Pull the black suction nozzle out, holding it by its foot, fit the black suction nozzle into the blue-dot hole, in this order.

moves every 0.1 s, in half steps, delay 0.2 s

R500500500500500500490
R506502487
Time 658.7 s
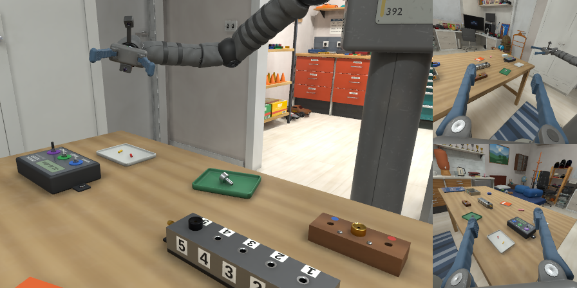C518 R444514459514507401404476484124e514511550 L634493388400507494494502600124e701549449

R515504465500500500473
R530510436
R540514410500500500460
R550516392500500500471
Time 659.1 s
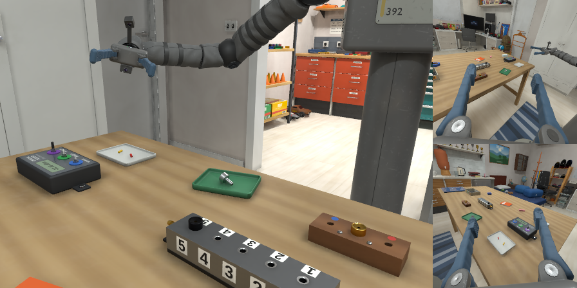C518 R446515455514507401404476484108e514512549 L634493388400507494494502600124e701549449

R554514382500500500478
R555514381
R557512379500500500481
R555512378507504498500
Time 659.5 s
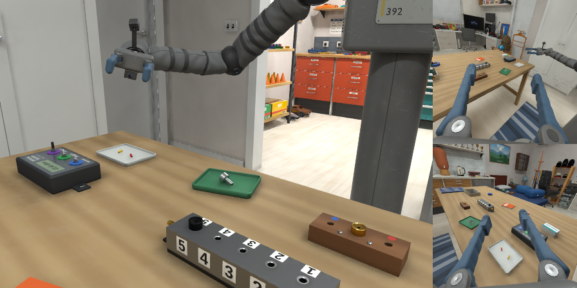C518 R454517436515507401404476484062e516519544 L634493388400507494494502600124e701549449

R555514378518510495493
R554514379529516491500
R552514381535520491500e450458490
R552516381538522491500e428438482
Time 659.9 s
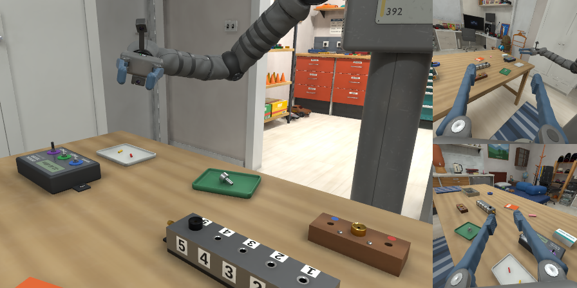C518 R463520416511515402403480486040e513520539 L634493388400507494494502600124e701549449

R555516381538522491500e413424466
R555516381536522489500e406420440
R557516382536522489500e410434412
R551518388536522489500e423450391
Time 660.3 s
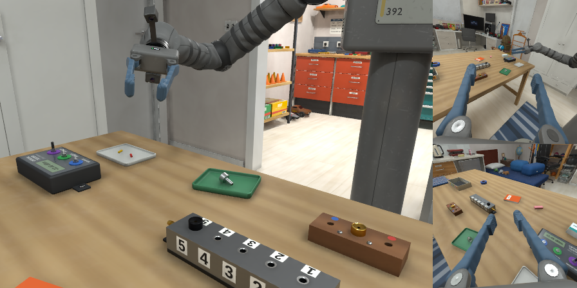C518 R472523396502535406401488494040e501510534 L634493388400507494494502600124e701549449

R545518395535522491500e432452381
R537520404534520492500e447466373
R535522406532520494500
R537524404534520492500
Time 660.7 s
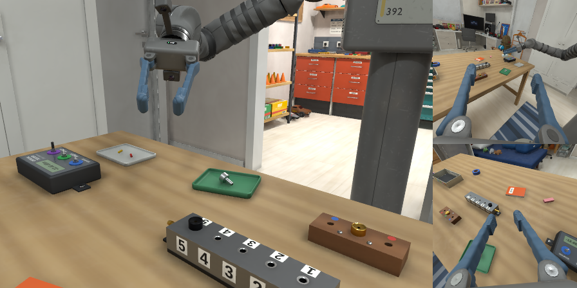C518 R480526377495553415400494503040e489502515 L634493388400507494494502600124e701549449

R544530400535520491500
R549534394536522489500
R552544391536522489500
R553550392538520491500e532480322
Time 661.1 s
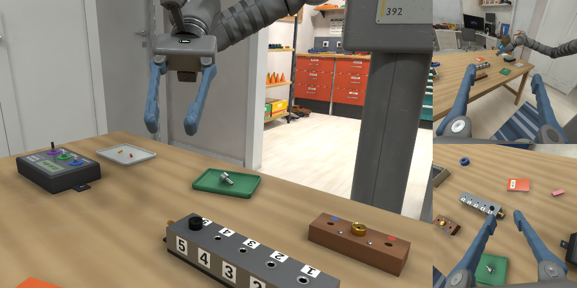C518 R487531361489569428401498514040e488505489 L634493388400507494494502600124e701549449

R546550409534518492500e528462351
R534544431527514494500e522456385
R519530461517510496500e514470430
R509518481
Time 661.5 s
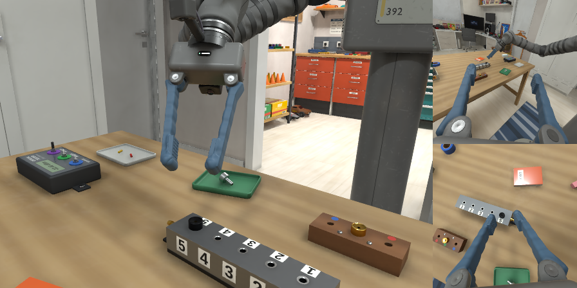C518 R494539345486582444403500524040e493501463 L634493388400507494494502600124e701549449

hold
hold
hold
R498512493500500500490e500496494
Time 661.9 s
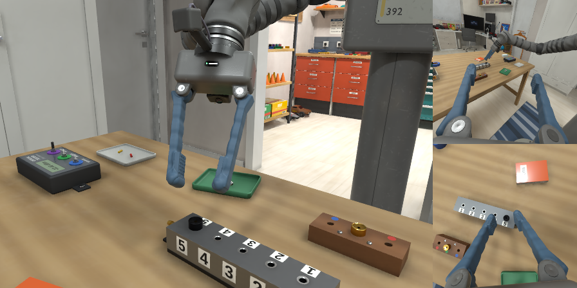C518 R495542343486584447404500526040e494500459 L634493388400507494494502600124e701549449

R496528486500500500488e501492490
R495546479e503492487
R495554479e506496487
R496548486e505502491
R498534493
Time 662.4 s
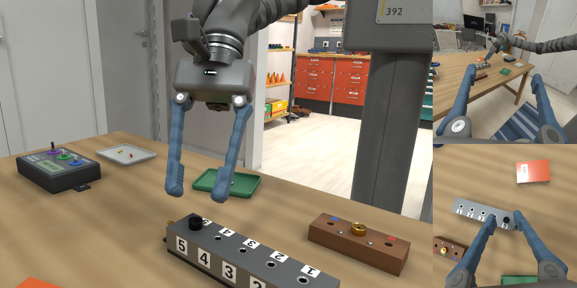C518 R495546340486584448404500526029e494498457 L634493388400507494494502600124e701549449

R500518497
hold
hold
R500502500500500500472
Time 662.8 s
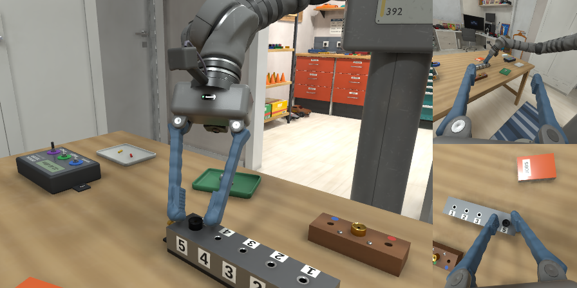C518 R494552339486584447404500526028e495499456 L634493388400507494494502600124e701549449

hold
hold
hold
hold
hold
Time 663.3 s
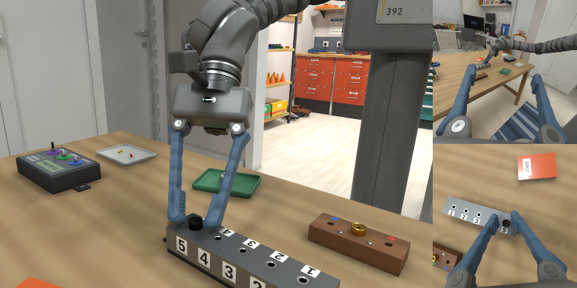C518 R494552339486584447404500526017e495499456 L634493388400507494494502600124e701549449

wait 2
R500492500
R500482500
R501470499
R501458499
R501450499
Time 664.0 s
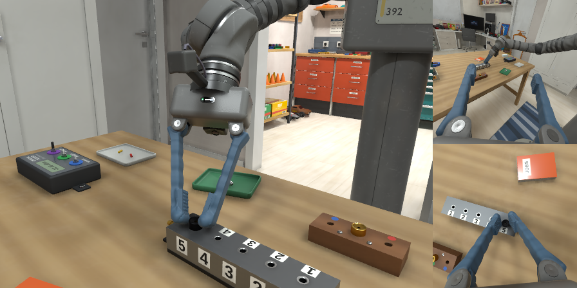C518 R494552339486584448404500526016e495499456 L634493388400507494494502600124e701549449

R501458501
R499474501
R499486501
hold
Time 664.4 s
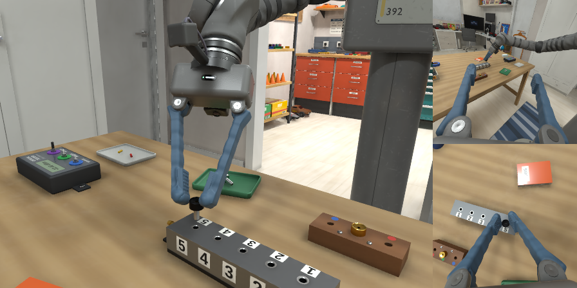C518 R494544339486584447403500526016e493496456 L634493388400507494494502600124e701549449

hold
R519498503500492500500
R537494506500482500500
R560492511500472500500
R576494514500464500500
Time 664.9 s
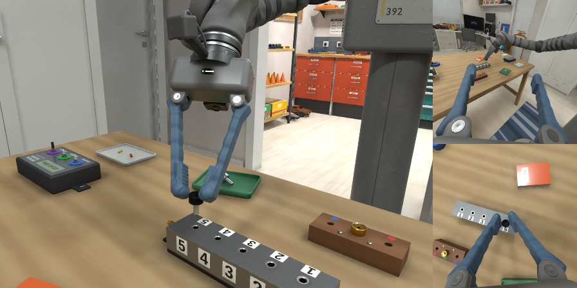C518 R496543339487584447403500524016e493495456 L634493388400507494494502600124e701549449

R587498516500458500500
R592500517500456500500
R593502516501456499500
R592504514501456499500
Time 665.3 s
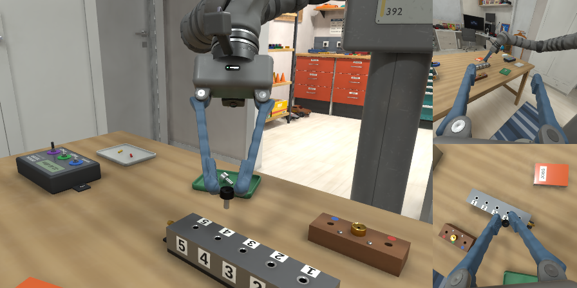C518 R508543341497584445400499504016e492495458 L634493388400507494494502600124e701549449

R593510516501456499500
R592514517500456500500
R589520517499456499500
R585526516499458499500
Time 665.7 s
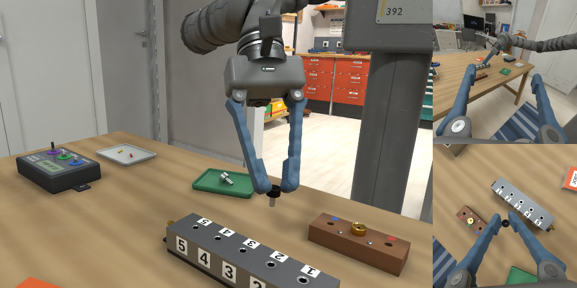C518 R523544344511584447402500479016e493496458 L634493388400507494494502600124e701549449

R566526513500466497500
R547524510501476499500
R524516506500486500500
hold
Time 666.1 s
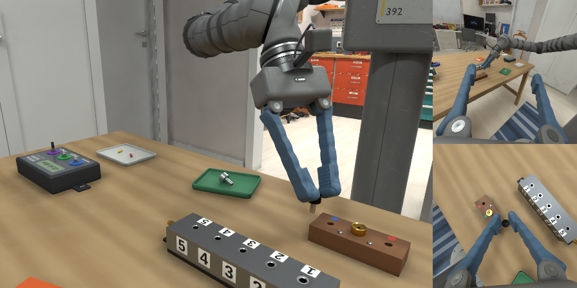C518 R536548346523584450409500458016e494498457 L634493388400507494494502600124e701549449

hold
hold
hold
hold
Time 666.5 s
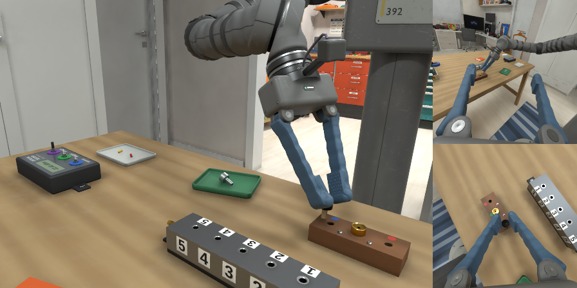C518 R538549346525584451411500454016e494499457 L634493388400507494494502600124e701549449

R504500501
R509502502
R511504502
R511506502
R510508501
R507510501
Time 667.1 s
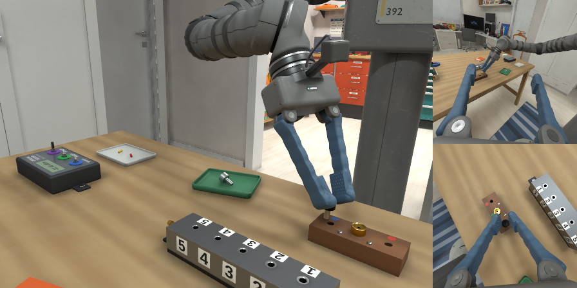C518 R540550347525584451411500454016e495499457 L634493388400507494494502600124e701549449

R504512501
R501514501
R500516500
R500516500
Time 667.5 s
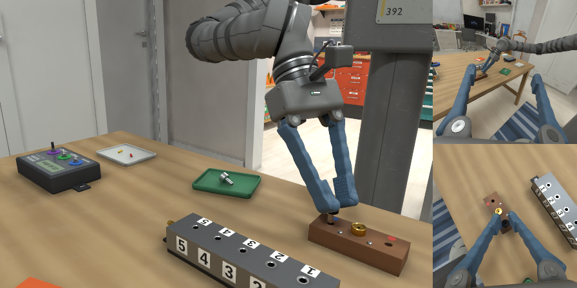C518 R541551347525584451411500454016e495500457 L634493388400507494494502600124e701549449

R500516500
R500514500
R500514500
R500514500
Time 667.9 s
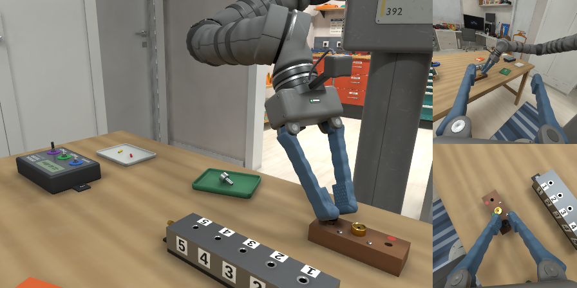C518 R541554347525584451411500454016e496501457 L634493388400507494494502600124e701549449

R500516500
R500516500
R500518500
R500500500
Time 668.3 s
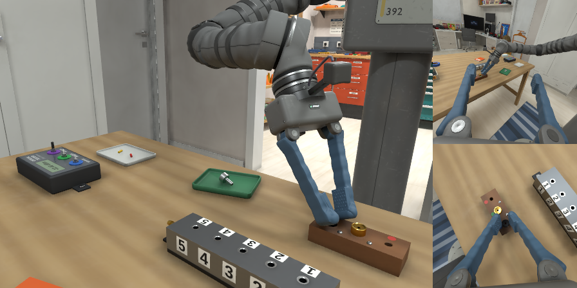C518 R541555347525583451411500454016e496502457 L634493389400507494494502600124e701549449

hold
hold
hold
hold
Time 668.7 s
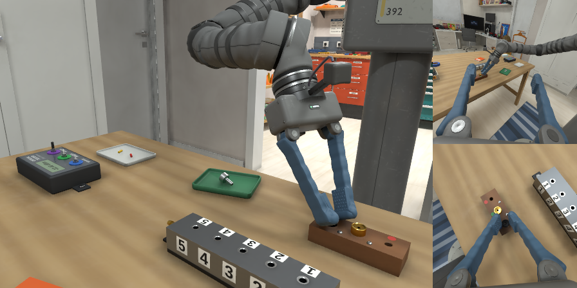C518 R541555347525584451411500454016e496502457 L634493388400507494494502600124e701549449

hold
R500500500500500500510
R500500500500500500506
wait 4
R499494501
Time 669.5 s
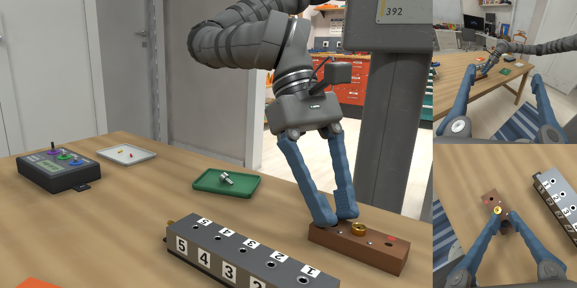C518 R541555347525584451411500454022e496502457 L634493388400507494494502600124e701549449

R499478501
R499452501
R501422508
R504402517501500499528
R506398527
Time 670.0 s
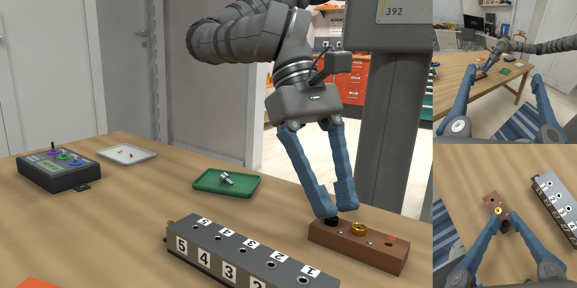C518 R541549347525584451411500455022e495499457 L634493388400507494494502600124e701549449

R505412528
R504444520
hold
hold
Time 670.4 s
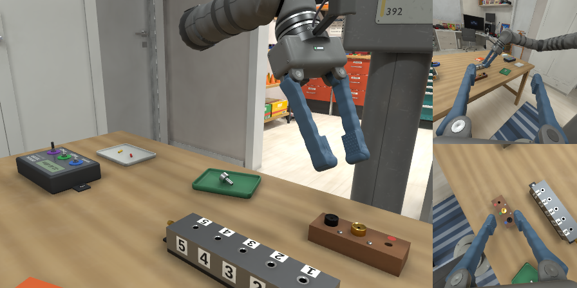C518 R541534351525584451411500455050e491492458 L634493388400507494494502600124e701549449

hold
hold
hold
R501500501
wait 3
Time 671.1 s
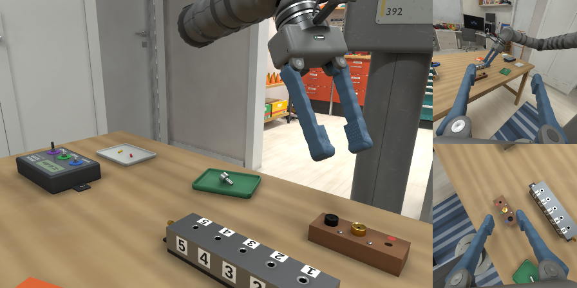C518 R542533352525584452411500454050e491492458 L634493388400507494494502600124e701549449

hold
hold
hold
hold
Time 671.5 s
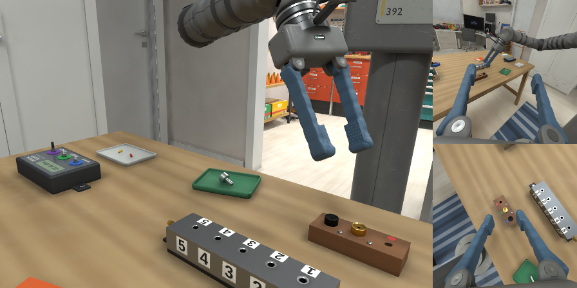C518 R542533352525584452411500455050e491492458 L634493388400507494494502600124e701549449

hold
hold
hold
hold
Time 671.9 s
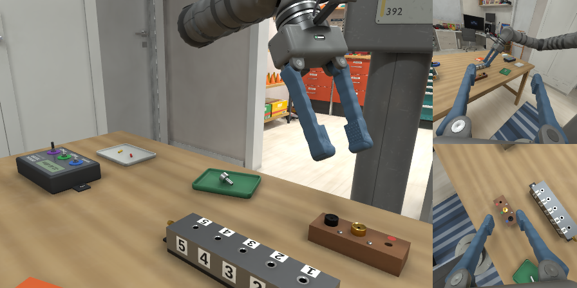C518 R542533352525584452411500455050e491492458 L634493388400507494494502600124e701549449

done
